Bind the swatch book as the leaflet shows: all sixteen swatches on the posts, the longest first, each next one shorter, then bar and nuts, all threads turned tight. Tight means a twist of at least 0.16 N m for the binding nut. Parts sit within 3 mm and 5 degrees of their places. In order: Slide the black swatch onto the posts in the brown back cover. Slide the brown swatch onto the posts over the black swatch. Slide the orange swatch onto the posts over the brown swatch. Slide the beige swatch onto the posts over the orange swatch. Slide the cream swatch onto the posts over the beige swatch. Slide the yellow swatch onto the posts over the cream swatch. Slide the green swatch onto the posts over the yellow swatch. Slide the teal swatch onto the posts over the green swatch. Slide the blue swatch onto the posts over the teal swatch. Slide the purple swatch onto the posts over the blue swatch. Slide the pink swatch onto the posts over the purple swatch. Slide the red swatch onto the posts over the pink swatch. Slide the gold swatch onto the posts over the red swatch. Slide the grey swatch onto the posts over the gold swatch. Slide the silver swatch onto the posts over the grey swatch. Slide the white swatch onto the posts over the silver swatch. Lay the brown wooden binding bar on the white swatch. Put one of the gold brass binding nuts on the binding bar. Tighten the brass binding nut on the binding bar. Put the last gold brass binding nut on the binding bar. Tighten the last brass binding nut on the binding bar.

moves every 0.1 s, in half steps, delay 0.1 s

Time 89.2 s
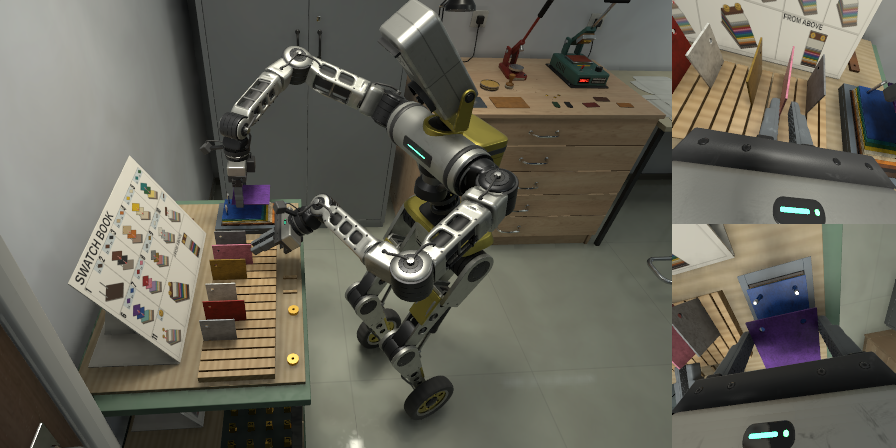C540 R442700516500600500492500600089e477629578 L456705468418557493492500600014e546670416

L482514498
L485510499
L492506499
hold
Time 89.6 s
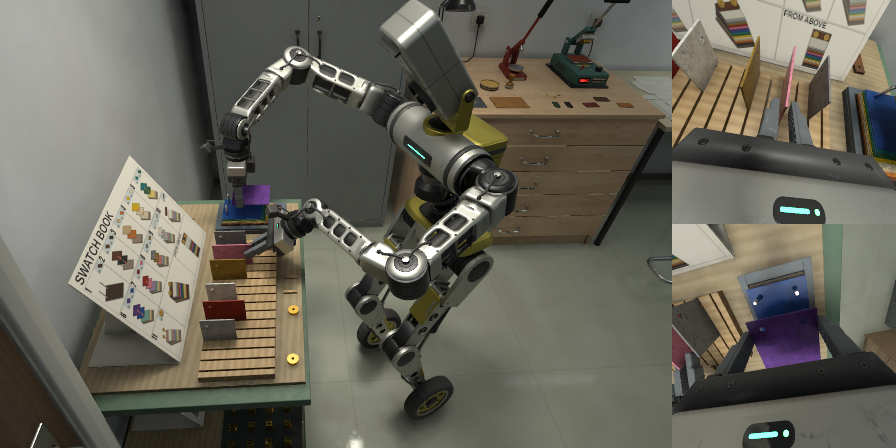C540 R442700516500600500492500600089e477629578 L452708468419557493491500600014e545671418

hold
hold
R488500498 L500500500500500500486
R478500497
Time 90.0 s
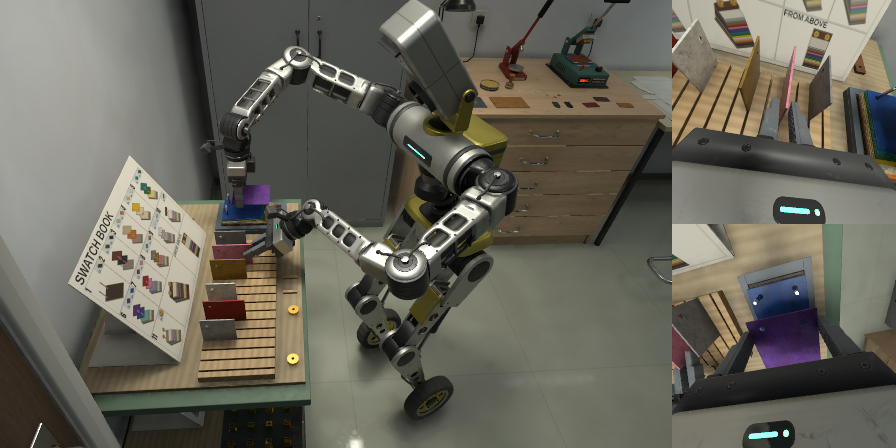C540 R442700516500600500492500600089e477629578 L452709468418557493491500600014e545671418

R470502496 L500500500
R467504497500498500500 L500498500
R475508498 L500494500
R485512499 L500486500
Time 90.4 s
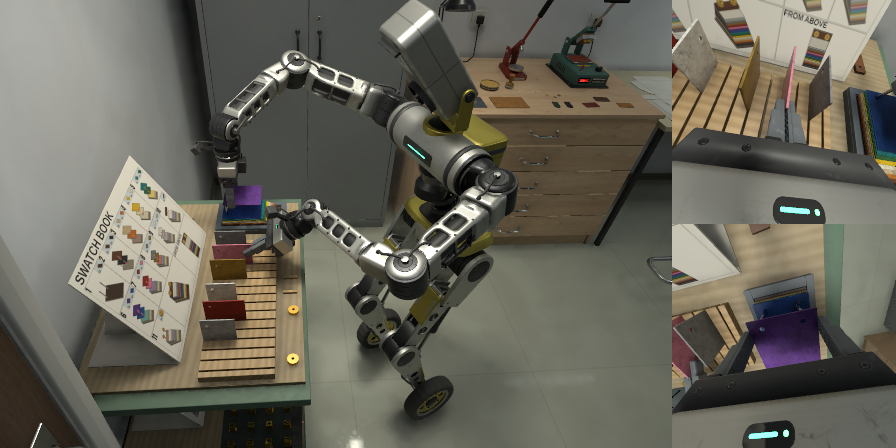C540 R436701516500600500491500600089e476630574 L452708468419558493491500600002e545671418

R492512499 L502468501e497478495
R498512499 L504450499e499468491
R500516500 L511436499e503464486
R500520500 L518428502e502464488
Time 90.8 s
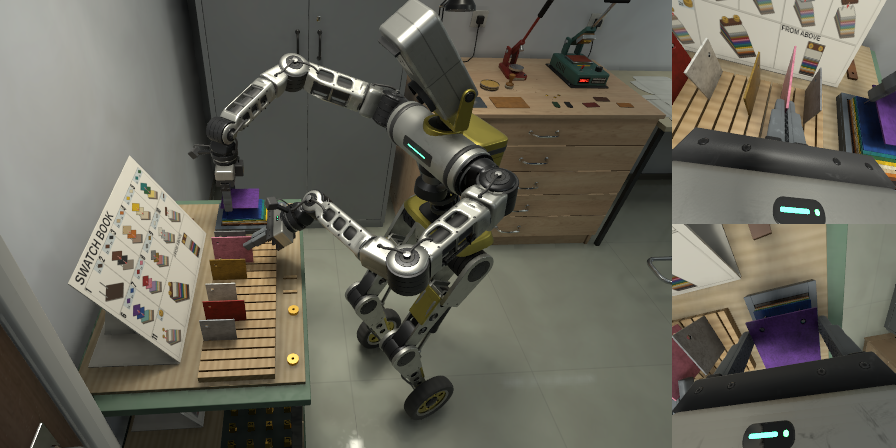C540 R434703515500600500491500600089e475632573 L452700468418557493491500600002e544667417

R500526500 L522426503e501460490
R500528500 L524432504495502503500e504458489
R502526501 L524446504485506506500e506468489
R500520500500500500521 L521464505477510507500e504478493
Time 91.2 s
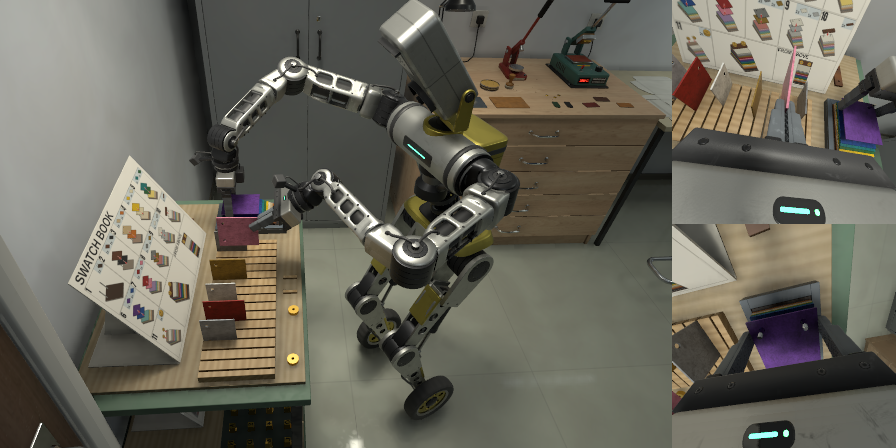C540 R434709516500600500491500600089e474634572 L457685468418556492492503600002e545659414

R500512500 L515486505467514510500e501482498
L509502505460516514500
L504510506453518516500
R500494500 L500508506448520516500
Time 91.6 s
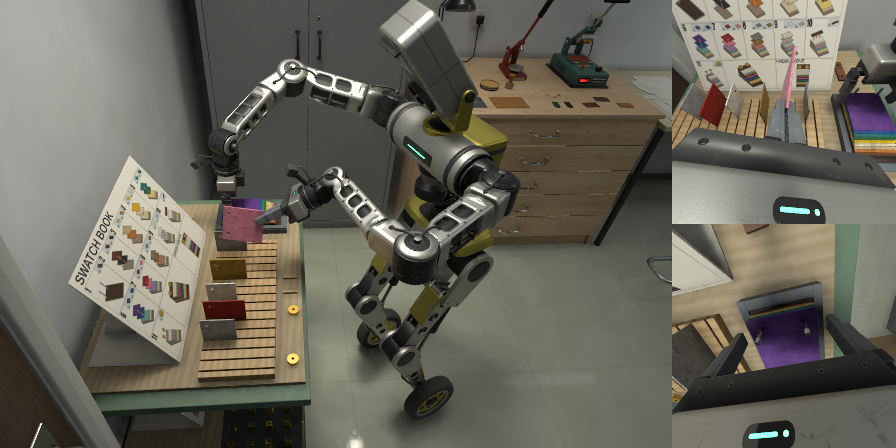C540 R434711516500600500491500600110e474636572 L460683469412546488502529596002e545655414

R500480500 L499510504446522518500
R500460500 L499512504444522517500
R501438496500502500500 L499512504443522519500e495484503
R503426491500506500500 L499510504443524519500e497484501
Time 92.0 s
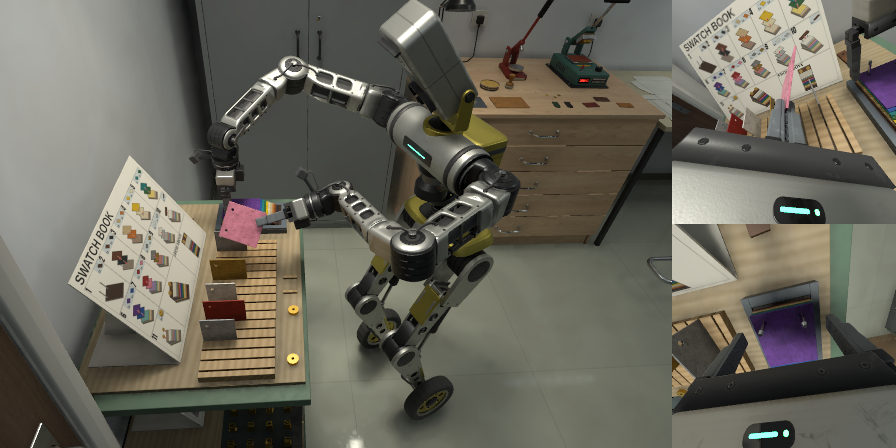C540 R434705516500600500491500600110e475634573 L460685470405529487510566575002e545654415

R507420473500516500500 L499508502443524519500e500486500
R514422452500528500500 L498508499444522517500e500488500
R520434433500538500500 L497508501446522516500
R522450423500546500500 L497508501451520515500
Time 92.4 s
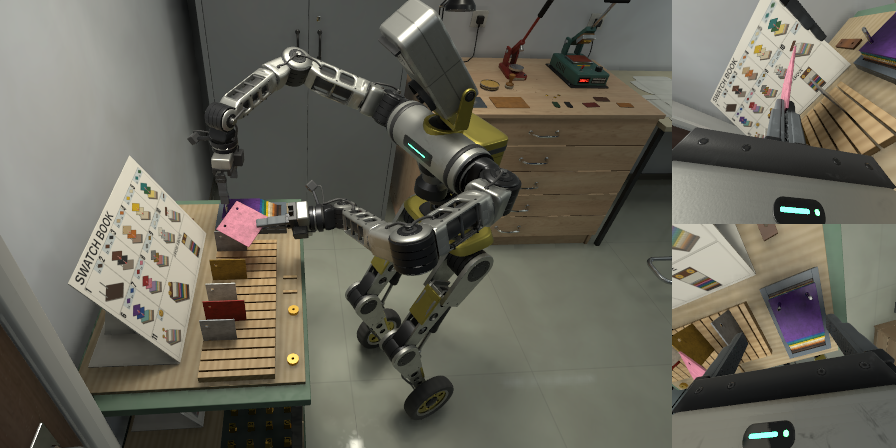C540 R437688508499600500507500600110e476626569 L460687471401512495509592538002e544651415

R524472415500550500500 L498506499457518515500
R525490413500550500500 L498504499462516513500
R523504417500548500500 L498504499472512509500e499488502
R522510423500546500500 L498502499481508506500
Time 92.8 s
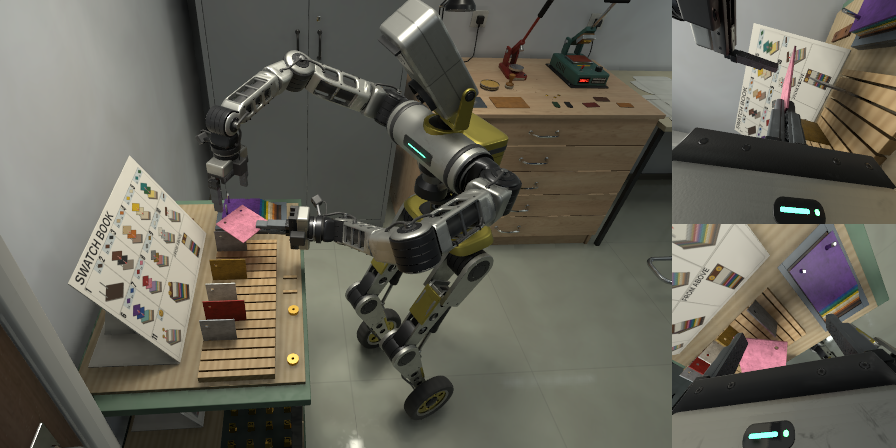C540 R442683490500600500542500591110e478623554 L459688471400502506502600507002e545649414

R519516437498538499500 L499500502491504503500
R514522452498528499500 L500500500
R506524475500516500500
R501520490 L500502500500500500500
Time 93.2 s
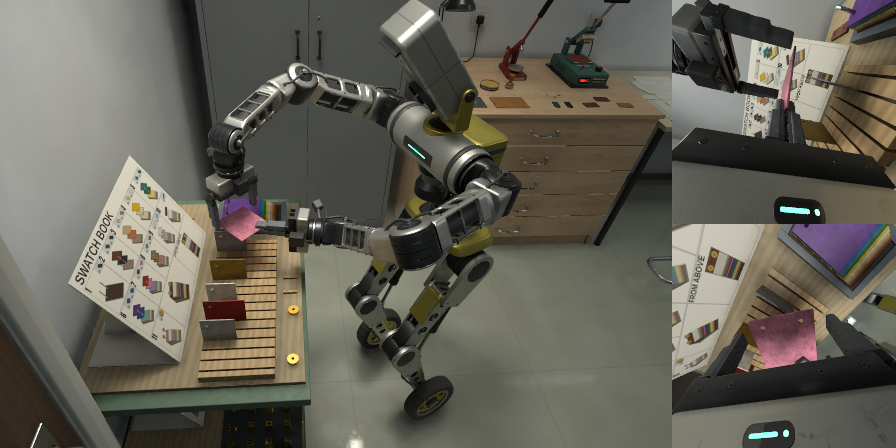C540 R446687478500600500564500577110e480626541 L459688471400500509500600500002e545648415

R500512500
hold
hold
hold
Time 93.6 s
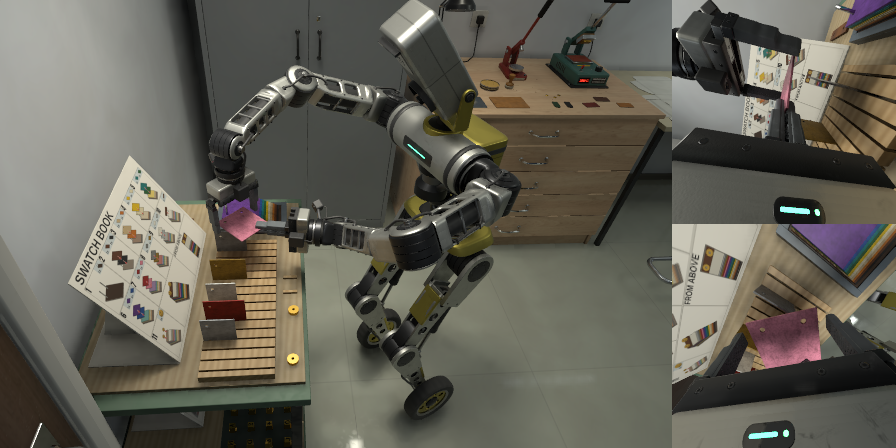C540 R446689477500600500565500576110e480627540 L459689471400500509500600500002e545648415

R500500500500500500465
hold
hold
hold
L500500500500500500512
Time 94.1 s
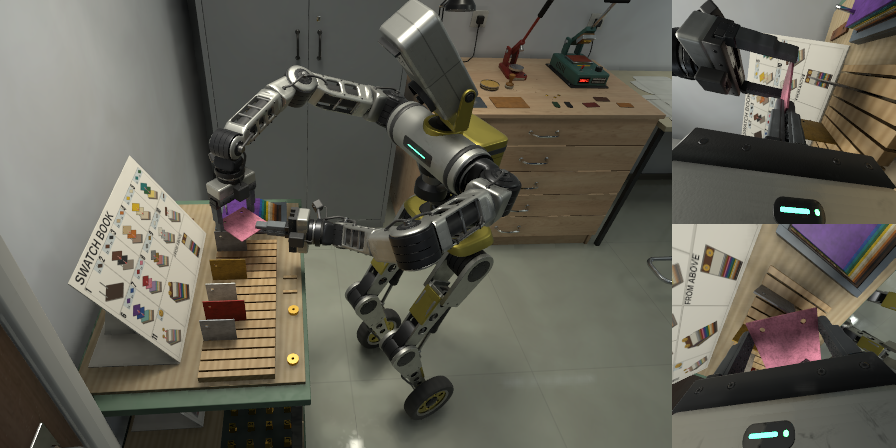C540 R446689477500600500565500576089e480627540 L459689471400500509500600500002e545648415

hold
hold
hold
R499500502500498500500
R498500512500492500500 L511500499
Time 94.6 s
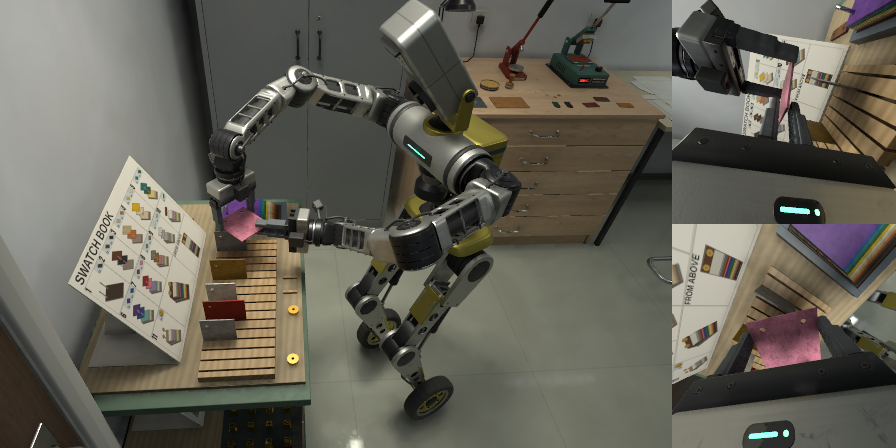C540 R446689477500600500565500576089e480627540 L459689471400500509500600500014e545648415

R497502527498484499500e496486526 L520500496
R497504539498478499500e492486542 L528502486509496497500
R496506549500472500500 L528506473523490493500
R494506557500468500500 L518512458538484487500
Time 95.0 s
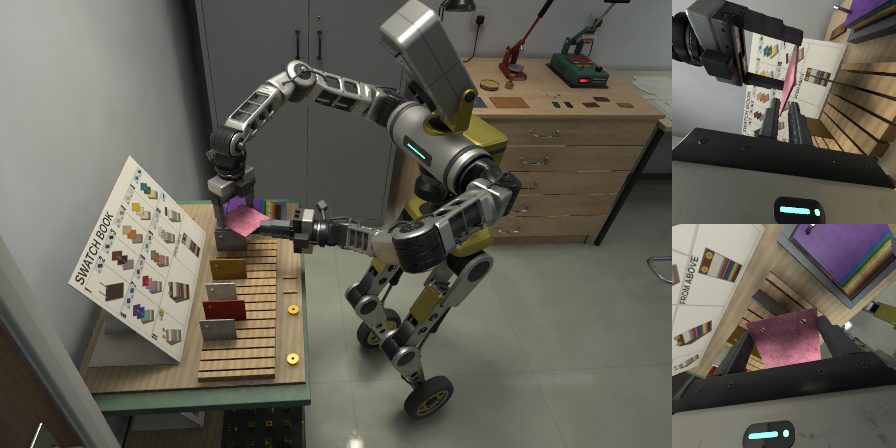C540 R445690482500600500556500583089e479625545 L463689469400501508501600503014e547648413

R494506561500466500500 L508516444549480485500e530514474
R496508564500464500500 L501520435559476482500
R494508568502462501500 L494522429566474478500
R495510566503462499500 L492524422571472475500
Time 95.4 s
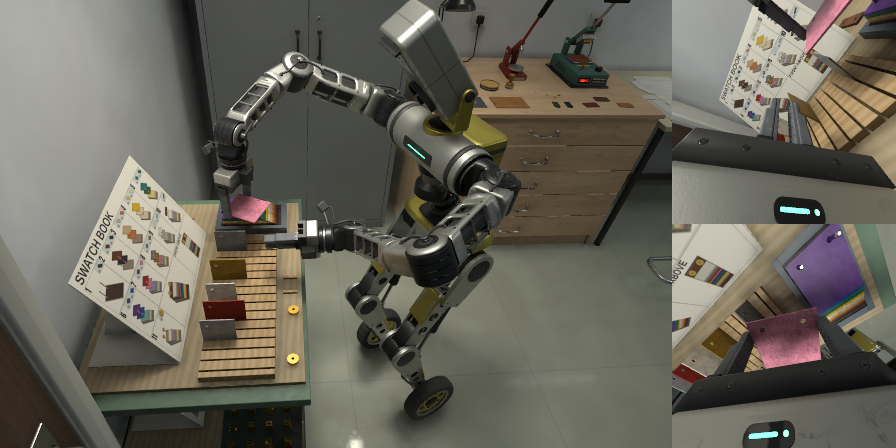C540 R444692495500600499533501594089e477625559 L465692458401511495509592538014e553651407

R496512564501462498500 L491524419575470477500
R495516559500466500500 L491524419575470477500e540498475
R495518553500470500500e504504546 L492524422571470475500
R496520543500476500500e502504532 L495520427566472478500
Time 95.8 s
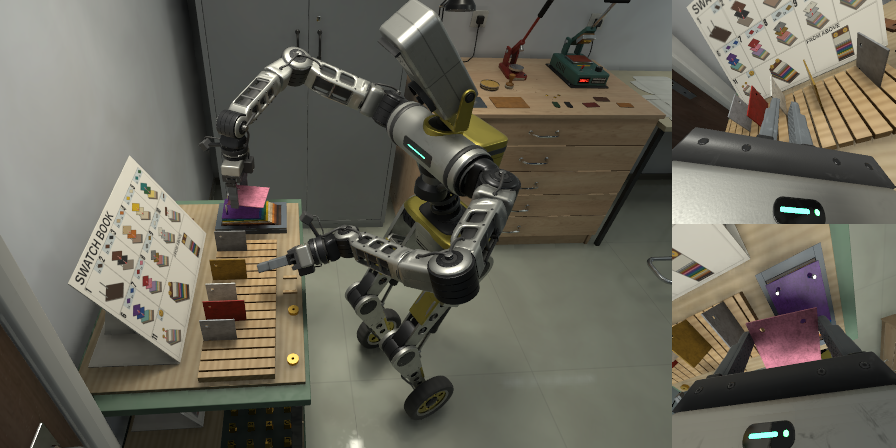C540 R443694509500600500506500600089e477627572 L464697441407534487508556583014e563653401

R498520531500482500500e500508525 L493520432561476480500
R501520517 L487522443553480482500
R498514506 L484522454542484487500
R499510502 L482522473526490492500
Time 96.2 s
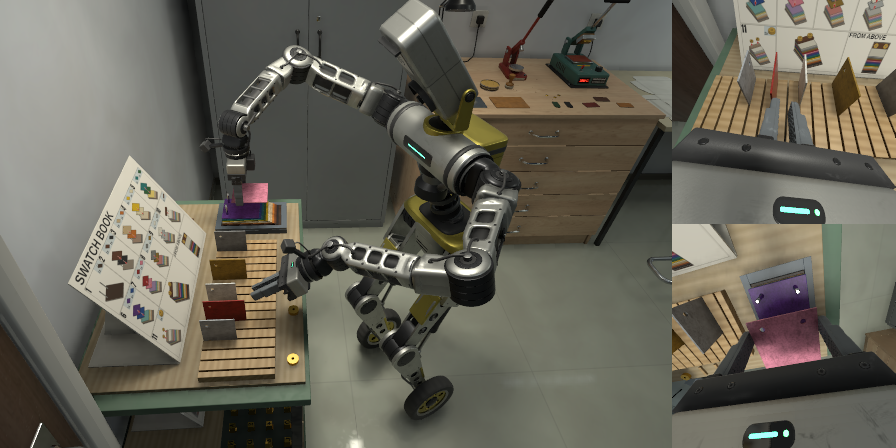C540 R442699516500600499492501600089e477628578 L462702426416553490496512599014e568651398

L479520487512494496500
R500502500 L476518496
R500500500500498500500 L478516497
L482514498
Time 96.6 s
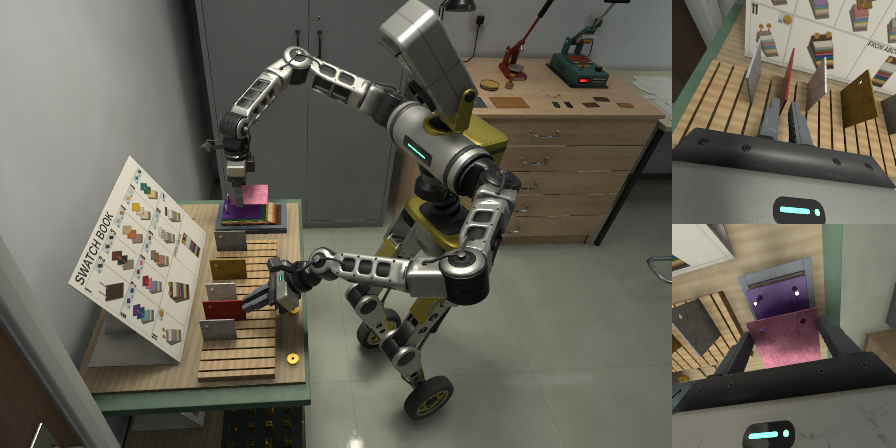C540 R442700516500600500492500600089e477629578 L457706422418557493491499600014e565652399

L485510499
R500500500 L491506501
hold
hold
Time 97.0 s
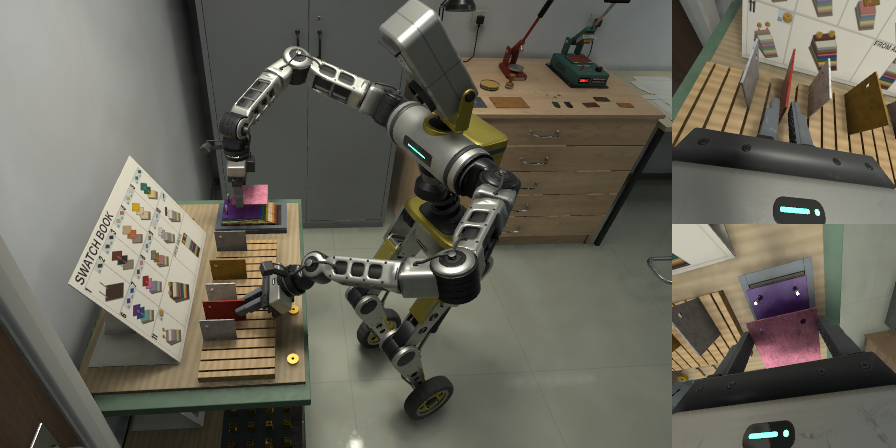C540 R442700516500600500491500600089e477629578 L454708422418557493491500600014e562653401

hold
R490500499 L500500500500500500486
R477500499
R470502496 L500500500
R468504496 L500498500
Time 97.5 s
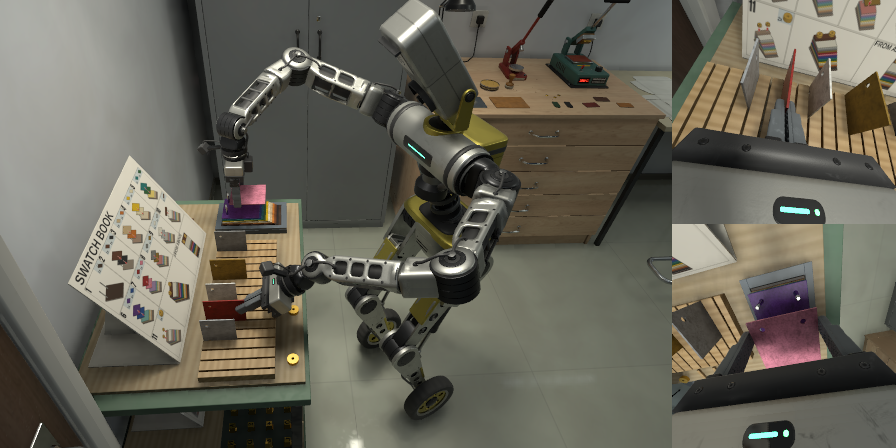C540 R440700516500600500491500600089e476630577 L454708422418557493491500600002e562653401

R473508497 L500494500
R484510499 L500486500
R494510500 L502468501
R500512500 L506450502
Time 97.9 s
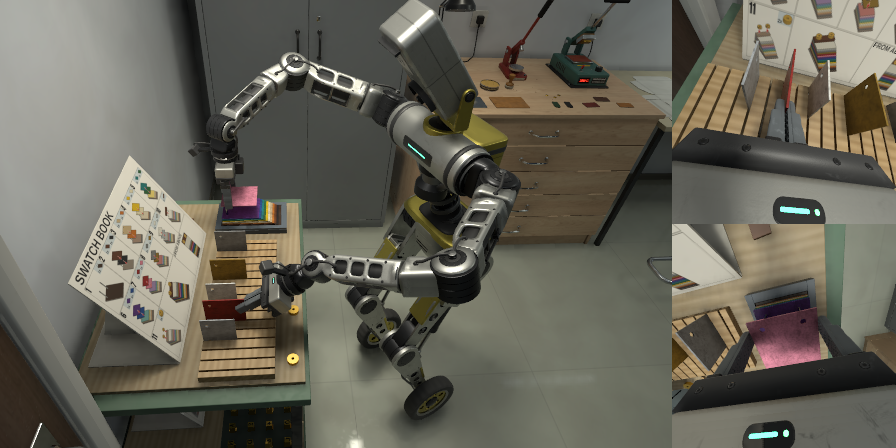C540 R434702516500600500491500600089e475632573 L454707422418557493491500600002e562653401

R500516500 L512434502e515456494
R500520500 L516428501e521446494
R500524500 L522428503498502499500e525452494
R500526500 L525432506496502501500e525464494
